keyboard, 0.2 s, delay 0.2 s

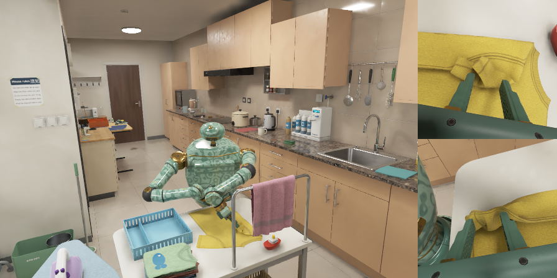R 53 783 1563, 73 58 37, 45 1 -90, 40. L 123 781 1317, 60 80 -3, 14 -14 -98, 40. Base. Camera 824, -1 22 97, 100 3 0

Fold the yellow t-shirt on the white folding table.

R> a7 r9 s4 k2 j4 L> a3 r10 s1 k1 j5
